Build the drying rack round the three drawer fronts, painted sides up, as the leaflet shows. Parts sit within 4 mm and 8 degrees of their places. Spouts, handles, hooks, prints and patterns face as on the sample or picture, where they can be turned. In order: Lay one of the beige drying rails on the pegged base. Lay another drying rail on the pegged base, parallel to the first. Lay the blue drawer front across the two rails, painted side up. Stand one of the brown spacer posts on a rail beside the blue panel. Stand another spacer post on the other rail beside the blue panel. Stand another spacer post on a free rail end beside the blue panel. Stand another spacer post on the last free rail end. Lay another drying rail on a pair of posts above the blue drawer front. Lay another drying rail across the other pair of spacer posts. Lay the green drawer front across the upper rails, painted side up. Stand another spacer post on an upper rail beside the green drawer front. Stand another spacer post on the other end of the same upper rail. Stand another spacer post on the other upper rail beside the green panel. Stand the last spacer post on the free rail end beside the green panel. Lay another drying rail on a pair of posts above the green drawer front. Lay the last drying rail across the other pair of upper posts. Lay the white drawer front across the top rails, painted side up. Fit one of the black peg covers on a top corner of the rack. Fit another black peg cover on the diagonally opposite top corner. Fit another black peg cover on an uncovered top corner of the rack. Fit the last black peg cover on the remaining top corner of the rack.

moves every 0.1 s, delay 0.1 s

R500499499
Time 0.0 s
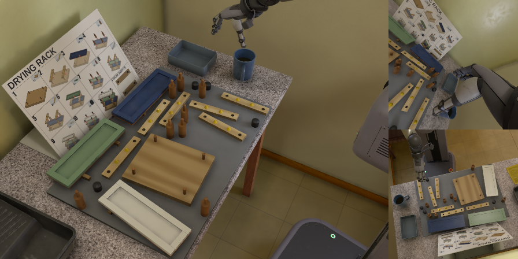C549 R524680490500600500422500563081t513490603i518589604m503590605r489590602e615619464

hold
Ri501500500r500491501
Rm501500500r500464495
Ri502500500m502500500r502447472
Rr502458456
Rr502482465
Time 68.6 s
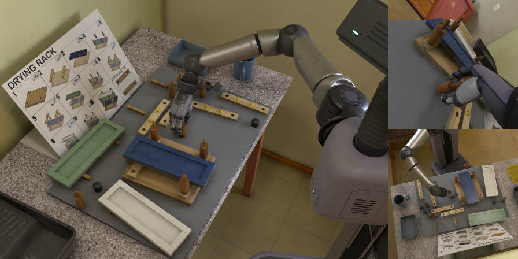C549 R491750468500600500452500412037t512515604i520564606m505564605r492534555e569681488

Rt500505500i500494500m500496500
Rt500504500i500494500m500496500
Rt500504500i500494500m500496500
Rt500504500i500494500m500496500
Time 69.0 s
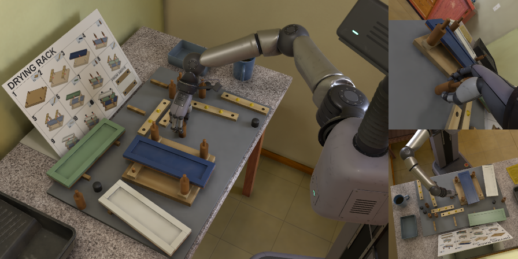C549 R491750468500600500452500412024t513520605i520556606m505558605r492534555e569681488

Rt500499500i500498500m501495500
Rt500499500
Rm500495500
Rt501511498i499494498m500498499
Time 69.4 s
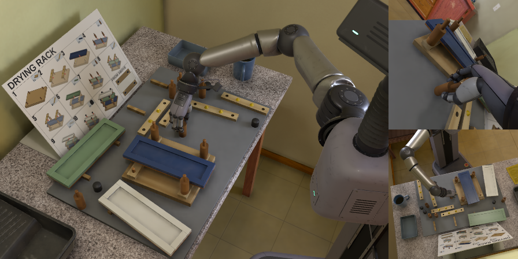C549 R491749468500600500452500412022t512519605i520554606m506554605r492534555e569681488

Rt502521494i499489497m499495497r500500498
Rm499495497
R500498499m500493497r500500497
R500492499i498489496
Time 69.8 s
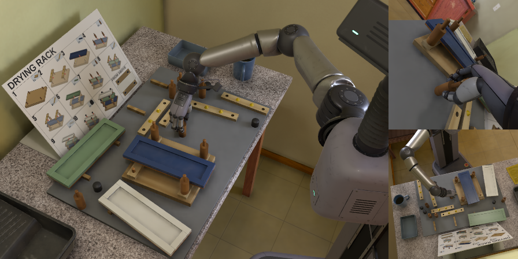C549 R491749468500600500452500412018t512523604i521553606m505554605r492534553e569681488

R499483498r500500498
R494469492m499492497r500500498
R488457484500499501500t503519494r500500498
R481450475i498489496r500500498
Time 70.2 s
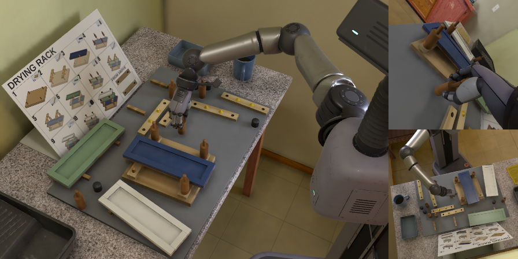C549 R490744467500600500452500412018t512522604i521552606m505553605r492534551e570680488

R476448469500498500500t503520494i498488496r500500498
R474451467500498500500r500501498
R475456468t503521493m500492496
R479466473
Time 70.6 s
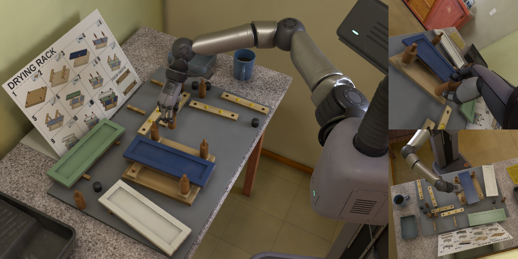C549 R483728458500600500453500412018t512523604i521552606m505553605r492535548e565675486

R483478477499499500500i497487495m500491496r500501499
R483491478
R480502475499498500500t503522492
R473511467500498501500t504523492
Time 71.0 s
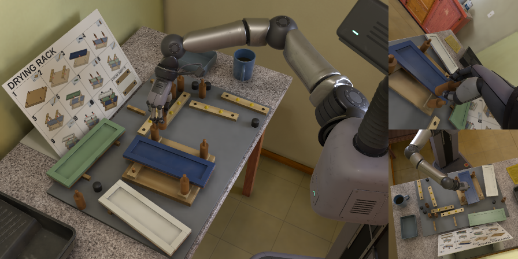C549 R477721451500600499454499411018t512523604i521552605m505553604r492536547e558671483

R467516459500498501500i497486495e463506478
R462520453499498501500
R461521451499498501500
R465522456499498501500
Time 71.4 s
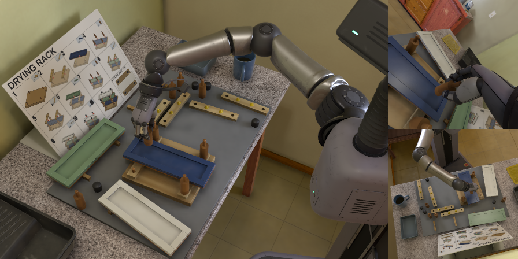C549 R466726438500600498457498410017t513523604i521552606m505553604r492536547e547672476

R472522464500498501500
R483521477
R492519488
R498513495
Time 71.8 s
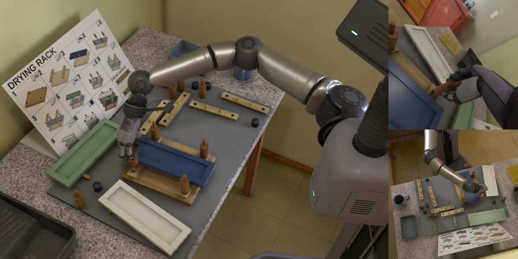C549 R457734428499600498458498409017t513523604i521552606m505553604r492536547e536675466

R500507498
hold
hold
hold
hold
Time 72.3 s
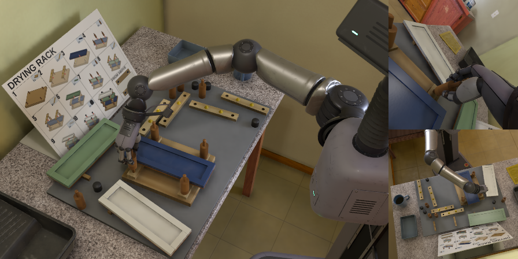C549 R456737427499600498458498409017t513523604i521552606m505553604r492536547e535677465

R501499499
hold
R502499499
hold
hold
Ri496485494
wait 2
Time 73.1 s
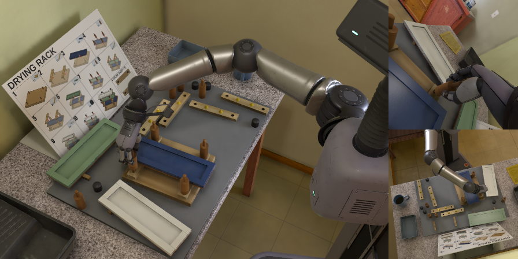C549 R457737427499600498458498409018t513523604i521552606m505553604r492536547e535677466

R500499499500500499500
R500500498500500497500
R499501498499500497500
R499502497499500497500
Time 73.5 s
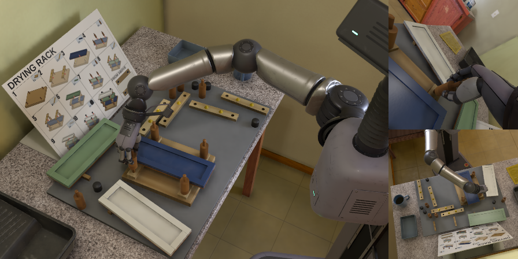C549 R457737427500600498458498409018t513523604i519553606m505553604r492536547e534677465

R499503498
R500506499500500498500
R500508499
R501509499
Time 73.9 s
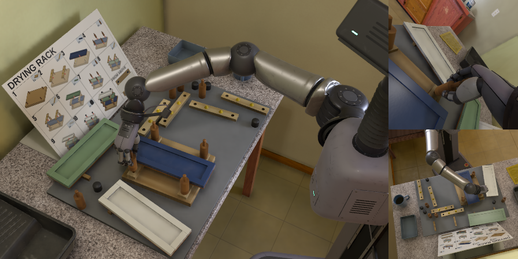C549 R456738427503600497458498409018t513523604i519553606m505553604r492536547e533678464

R501509499
R501510499
R501510499
R500509499
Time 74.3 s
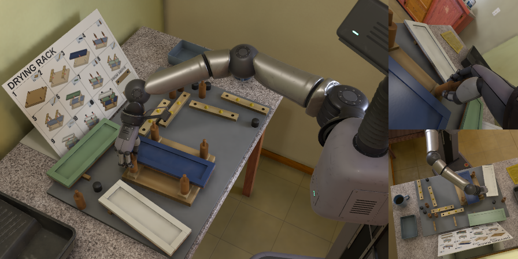C549 R456740427503600497458499409018t513522604i519552606m505553604r492536547e532679463

R500507499
hold
Rt502524491m500492497
R501503499
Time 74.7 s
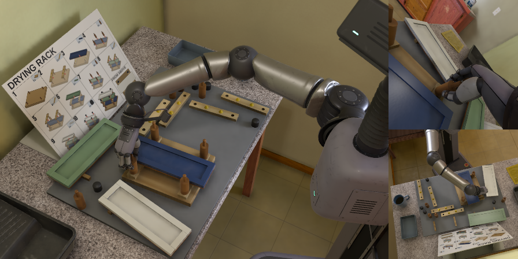C549 R456742427503600497458499409018t513522604i519552606m505553604r492536547e532680463

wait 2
R501502499t501512497i499492498m500496499
R501501499t501500500i500499500m500499500
Rt500499500i500502500m500501500
Rt500498500i500503500m500503500
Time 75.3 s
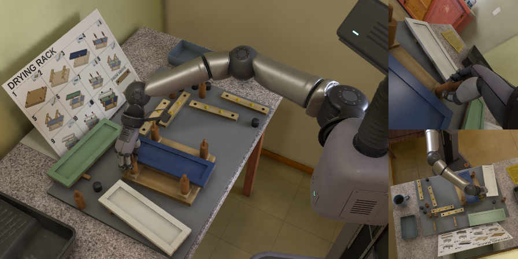C549 R456742427503600497458499409020t513521604i519553606m505553605r492536547e532680463

Rt500497500i500504500m500504500
R501498499t500493500i500509500m500509500r500499502
R501490499t500494500r500499504
R501480499t500497500r500498505
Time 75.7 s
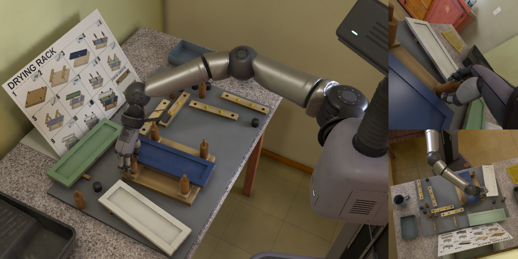C549 R456742427504600497458499409032t512516604i519560606m505561605r492535548e532680463

R501465499r500499505
R501455500r500500504
R503456502r500500503e508482506
R506466505
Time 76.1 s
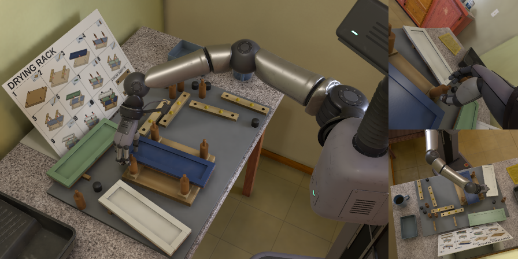C549 R456732427503600497458499409037t512514604i519564606m505564605r492534554e533676464

R514480513
R520490521501499501500
R527499529
R532505533
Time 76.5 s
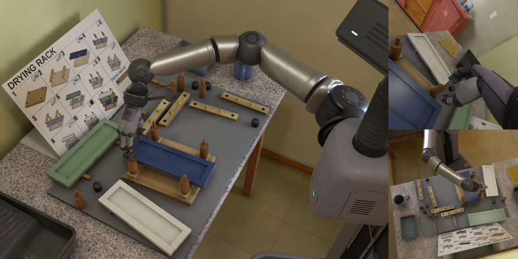C549 R460725432503600498459499409037t512514604i519564606m505564605r492534555e537672468

R538510539
R543514545
R546515549500499501500
R548516551
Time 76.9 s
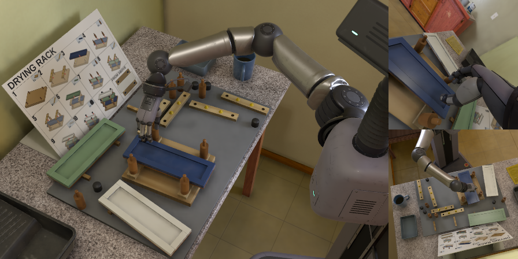C549 R472729445502600498459499409037t512514604i519564606m505564605r492534555e549673477

R548516551501499501500
R548517551
R548517551501499500500
R548517551501499500500
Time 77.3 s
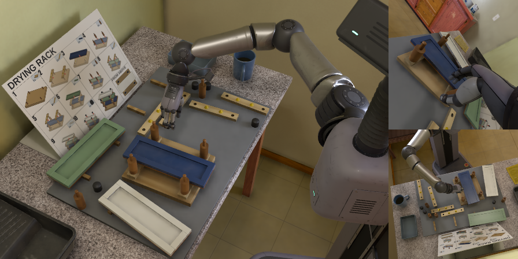C549 R488734462501600499460499409037t512514604i519564606m505564605r492534555e564676486

R548517552
R548516551501499500500
R548516551501499500500
R547517550
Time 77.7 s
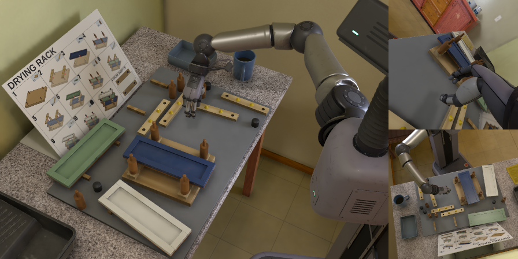C549 R503740478500600499461500408037t512514604i519564606m505564605r492534555e579679490

R541519544
R533521535
R521523522
R510522511
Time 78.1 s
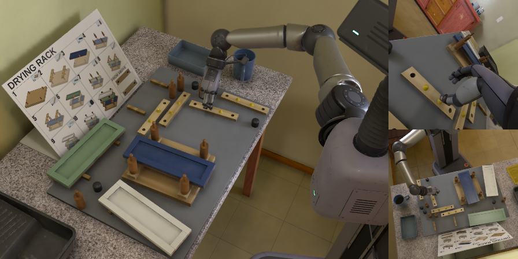C549 R516746492500600500461500408037t512514604i519564606m505564605r492534555e588683490

R504515503501500500500
R501508500
hold
hold
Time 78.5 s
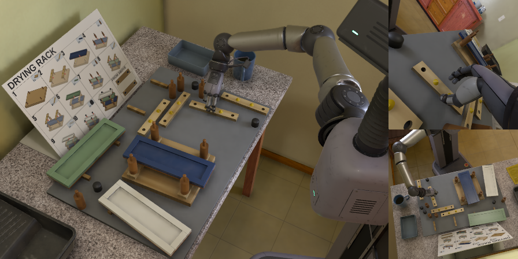C549 R518751494500600500461500408037t512514604i519564606m505564605r492534555e588683490

hold
hold
hold
R499499499
R498499499
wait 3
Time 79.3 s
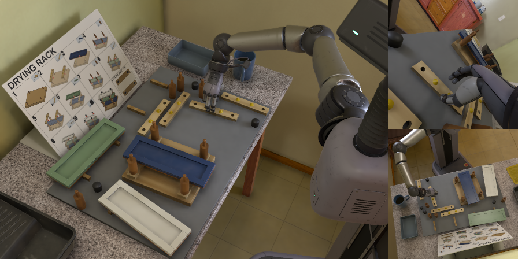C549 R517751494500600500461500408037t512514604i519564606m505564605r492534555e588683490

hold
R500506499
R500512499
R500516500
R500516500
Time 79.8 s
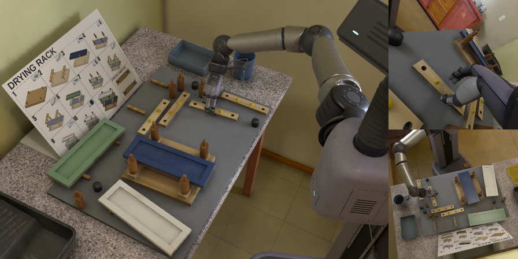C549 R517753494500600500461500408037t512514604i519564606m505564605r492534555e587683490

R500512500
hold
hold
hold
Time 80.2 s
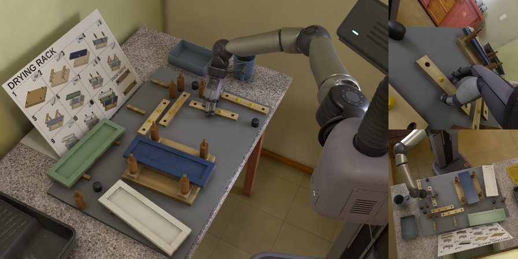C549 R517757494500600500461500408037t512514604i519564606m505564605r492534555e585683490

hold
Rt500504500i500494499m500497500
Rt500505500m500496500
Rt500505500i500494500m500496501
Rt500505500i500496500m500496500
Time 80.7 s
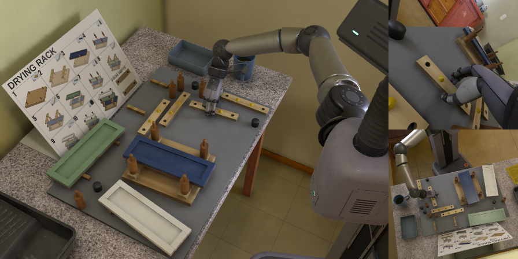C549 R517757494500600500461500408029t512518604i519559605m505561605r492534555e585683490

Rt500504500i500496500m500496500
Rt500499500i501500500m500495500
Rt500499500m501495500
Rt501507498i500497499m500499499
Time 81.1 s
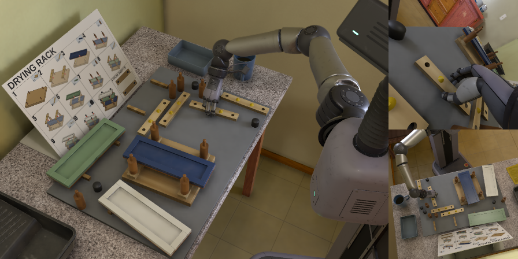C549 R517757494500600500461500408026t512519605i520557606m505557605r492534555e585683490

Rt502518496i499492498m500496498r500500498
Rt502525492i498489497m499492496
R500498499t502524492i498488497m500490496r500500497
R500491499i498487496m500489495
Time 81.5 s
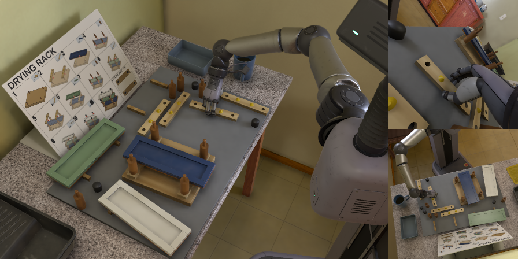C549 R517757494500600500461500408022t513522604i520556605m505557605r492534554e585683490

R499482497500501500500r500500498
R497471489500506500500m499489496r500500498
R494464481500513500500r500500498
R491463473500519500500
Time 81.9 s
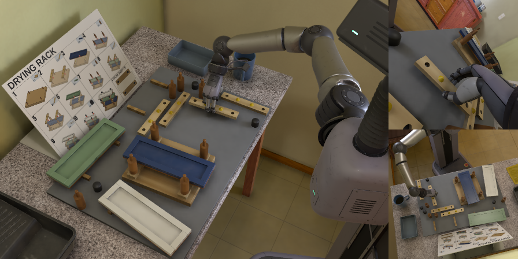C549 R517752493500600500458500409022t513522604i520556605m505556605r492534551e587683490

R489466468500523500500r500500498
R489469465499524500500e525502499
R488470463499525500500
R489471463499526500500r500501499
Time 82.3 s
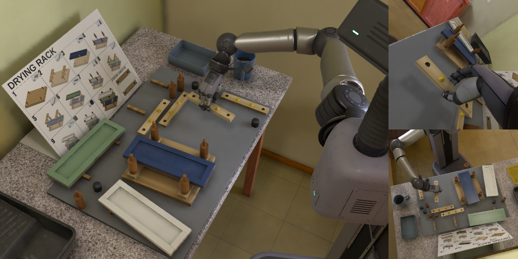C549 R513741483501600500437501422022t513522604i520556605m505556605r492534549e596684490

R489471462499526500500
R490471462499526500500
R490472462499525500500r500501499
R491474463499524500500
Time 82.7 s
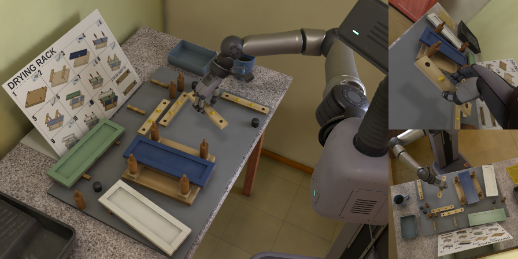C549 R510732471501600500418501443022t513522604i520556605m505556605r492535548e601685489

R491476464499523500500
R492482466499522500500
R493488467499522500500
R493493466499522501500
